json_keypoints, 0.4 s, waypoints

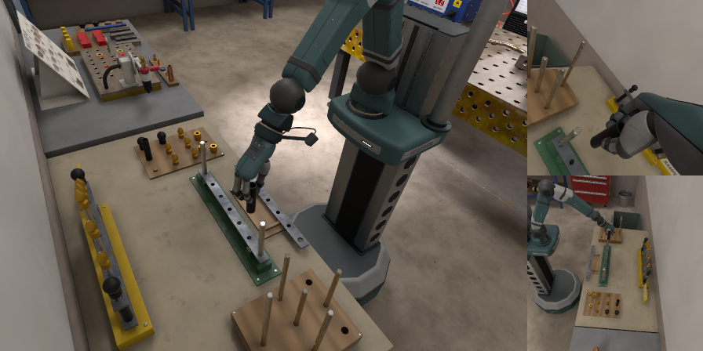R 581 132 260, 0 0 -100, 97 22 0, 15, tips 15 30 124, 24 61 125, 7 61 125. Base. Camera 881 586 837, -43 -59 -69, -83 55 5
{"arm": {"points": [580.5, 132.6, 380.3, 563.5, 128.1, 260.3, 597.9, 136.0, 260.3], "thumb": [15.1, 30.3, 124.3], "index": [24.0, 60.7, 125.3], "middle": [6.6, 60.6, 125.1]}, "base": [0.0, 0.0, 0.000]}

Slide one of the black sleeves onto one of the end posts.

{"arm": {"points": [571.3, 173.4, 382.3, 561.6, 169.9, 262.3, 581.3, 175.9, 262.3], "thumb": [15.5, 41.1, 121.4], "index": [23.1, 55.6, 123.8], "middle": [6.1, 55.6, 122.9]}, "base": [-0.1, 0.0, 0.000]}
